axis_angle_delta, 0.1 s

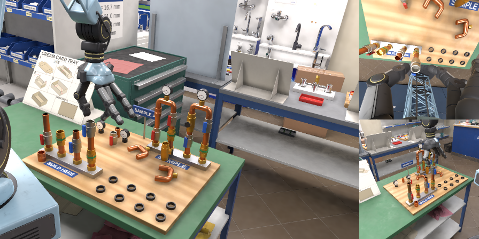R 494 315 260, -3 -5 -100, 39 -92 3, 45, tips 0 -35 176, 30 123 158, 0 33 178, -30 117 163. Base. Camera -1 -558 718, 65 63 -42, 72 -69 9

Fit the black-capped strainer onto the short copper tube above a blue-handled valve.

position: 4.8 -1.6 -1.2; rotation: 0.07 -0.88 -0.47 7.4; thumb: 0.0 -0.1 0.0; index: 0.0 0.1 0.0; middle: 0.0 -0.1 0.1; ring: 0.0 0.5 -0.4
base: 0.0 0.0 0.0
